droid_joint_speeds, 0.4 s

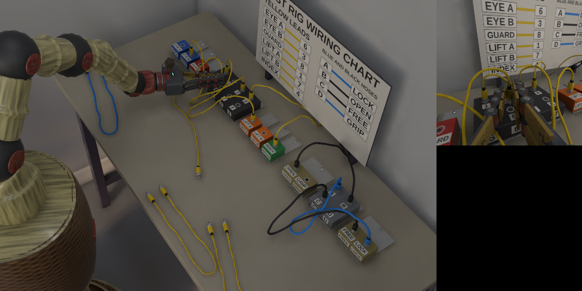R joints -56 39 79 30 60 -65 152, 630 494 89, 99 6 -12, 6 -100 1, 13. Torso joints 312. Base. Camera 378 -916 1502, 11 62 -78, 99 -17 1

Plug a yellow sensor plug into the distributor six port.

[0.00, 0.07, -0.02, -0.03, -0.01, -0.01, 0.02, 1.00, 0.000, 0.000, 0.000, 0.000]
